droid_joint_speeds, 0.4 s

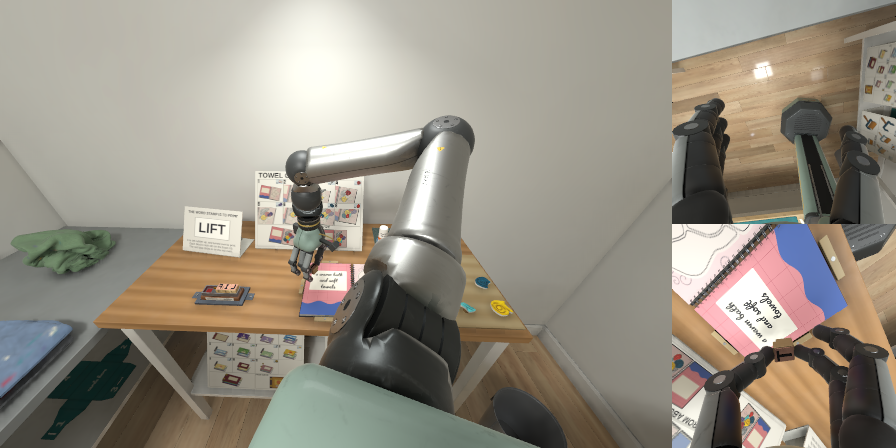R joints 29 115 -35 122 -76 16 36, 309 -534 95, -1 -1 -100, 26 96 -1, 20, tips 0 -20 144, 23 41 147, 0 18 147, -23 41 147. L joints 144 30 -137 90 -78 44 -135, 553 277 264, 0 0 -100, 0 -100 0, 126, tips 0 76 145, 23 -74 147, 0 -74 147, -23 -74 147. Torso joints 670. Base. Head -71 33. Camera 83 -86 567, 27 -79 -55, -95 -32 0

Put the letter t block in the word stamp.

[-0.86, -0.34, 1.07, -0.22, -0.28, -0.09, -0.15, 0.96, 0.000, 0.000, 0.000, 0.000, 0.000, 0.000, 0.000, 0.000, 0.000, 0.000, 0.000, 0.000, 0.00, 0.00, 0.00, 0.00, 0.00, 0.00, 0.00, 0.00, 0.000, 0.000, 0.000, 0.000, 0.000, 0.000, 0.000, 0.000, 0.000, 0.000, 0.000, 0.000, 0.001, 0.000, 0.000, 0.000, 0.00, 0.00]
